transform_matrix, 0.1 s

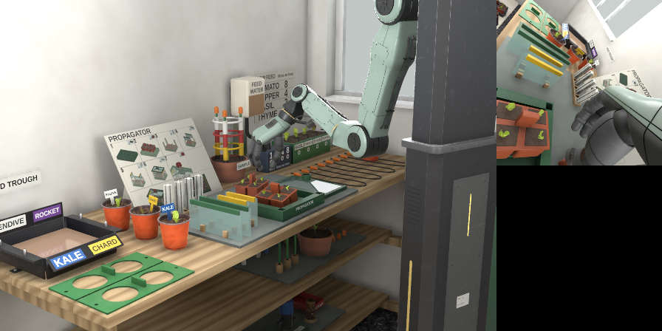R 587 100 153, 22 -3 -98, 20 98 1, 28, tips 20 31 148, 30 79 150, 8 78 149, -14 48 79. Camera -1167 1240 684, 83 -51 -25, -52 -85 -1
matrix: -0.955 0.202 0.218 0.587 0.200 0.979 -0.031 0.100 -0.220 0.014 -0.975 0.153; gripper: 0.028; thumb: 0.020 0.031 0.148; index: 0.030 0.079 0.150; middle: 0.008 0.078 0.149; ring: -0.014 0.048 0.079

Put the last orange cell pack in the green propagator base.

matrix: -0.903 0.359 0.234 0.616 0.351 0.933 -0.078 0.095 -0.246 0.012 -0.969 0.151; gripper: 0.023; thumb: 0.020 0.034 0.148; index: 0.030 0.078 0.150; ring: -0.014 0.049 0.079
